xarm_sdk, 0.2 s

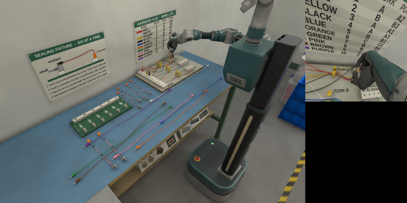R 657 -78 946, 24 25 -94, 92 -37 14, 7, tips 18 31 106, 18 62 108, 7 44 74, -10 40 66, -21 39 59. Base. Camera -260 967 1608, 55 -52 -65, -69 -72 -1
arm.set_servo_cartesian([657.1, -78.5, 945.8, 171.5, -18.6, 70.7])
arm.set_gripper_position(62)
arm.move_thumb(17.8, 31.0, 106.2)
arm.move_index(18.1, 62.2, 107.7)
arm.move_middle(6.7, 43.9, 73.8)
arm.move_ring(-9.7, 40.4, 66.3)
arm.move_little(-21.5, 39.5, 59.0)
base.move(0.0, 0.0, 0.0)

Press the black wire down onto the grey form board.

arm.set_servo_cartesian([650.0, -40.4, 944.4, 172.9, -9.0, 79.9])
arm.set_gripper_position(67)
arm.move_thumb(17.9, 31.4, 106.2)
arm.move_index(18.1, 62.1, 107.7)
arm.move_middle(6.7, 43.9, 74.0)
arm.move_ring(-9.8, 40.2, 65.9)
arm.move_little(-21.6, 39.6, 58.6)
base.move(0.2, 0.0, 0.0)
